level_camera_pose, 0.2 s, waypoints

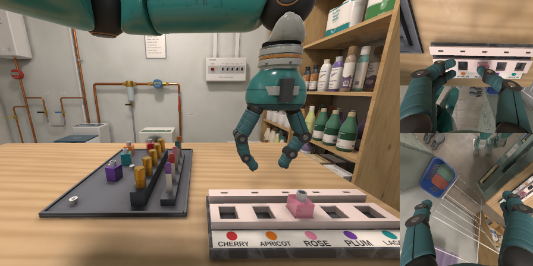R 347 -140 -130, 0 100 0, -70 0 71, 126, tips 0 -75 146, 12 74 147, -12 74 147. L 118 117 275, 0 100 2, 100 0 -3, 39, tips 0 28 146, 12 -27 146, -12 -27 146. Base. Head 45 14. Camera 236, 0 25 97, 100 0 0
R587465217500600500430500571126t500500500i500500500m500500500 L529529319500600502600500497039t500500500i500500500m500500500 B500500500 E500500

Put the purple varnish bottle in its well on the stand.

L517528326500600502600500494038 E499500
